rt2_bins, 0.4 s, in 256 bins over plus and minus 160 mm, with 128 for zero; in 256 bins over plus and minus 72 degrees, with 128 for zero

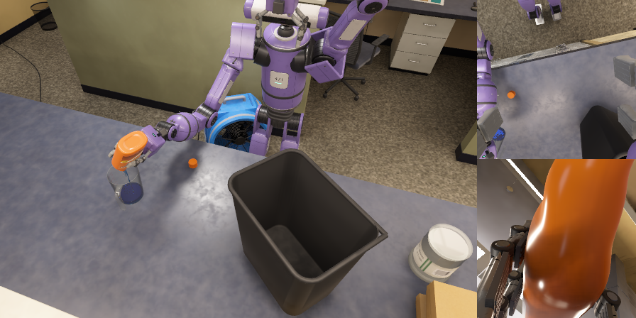R 789 -360 294, 94 -9 32, 26 81 -53, 59. L 336 40 557, 0 0 -100, 0 100 0, 128. Camera 1402 260 1124, -64 -22 -73, -32 95 0

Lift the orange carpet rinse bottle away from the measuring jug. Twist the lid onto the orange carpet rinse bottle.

0 128 128 128 128 128 128 155 128 128 128 128 128 128 0
